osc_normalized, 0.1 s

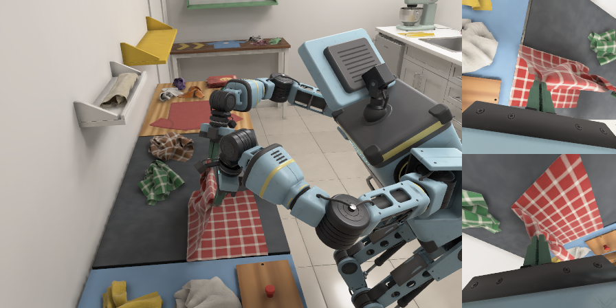R 660 -102 973, 24 33 -91, -89 46 -7, 2. L 647 164 988, 28 -23 -93, 1 -97 25, 2. Base. Camera 645 1059 1600, -4 -88 -46, -100 7 -4

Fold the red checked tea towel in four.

[-0.053, 0.011, -0.038, 0.003, 0.039, -0.015, 1.00, -0.060, 0.004, -0.042, -0.004, 0.032, 0.001, 1.00, 0.000, 0.000, 0.000]
